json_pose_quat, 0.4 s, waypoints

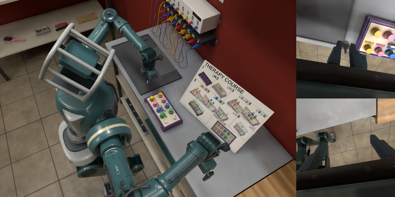R 321 -452 1048, 0 0 -100, 0 -100 0, 110. L 390 113 915, 0 1 -100, 3 -100 -1, 19. Base. Camera 20 -622 1937, 25 50 -83, 89 -45 0
{"right": {"position": [0.321, -0.452, 1.048], "rotation": [0.000, 1.000, 0.000, 0.000], "gripper": 0.110}, "left": {"position": [0.390, 0.113, 0.915], "rotation": [0.005, -1.000, -0.013, 0.000], "gripper": 0.019}, "base": [0.000, 0.000, 0.000]}

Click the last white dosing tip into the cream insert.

{"left": {"position": [0.378, -0.051, 0.908], "rotation": [0.002, -1.000, -0.013, 0.000], "gripper": 0.009}}
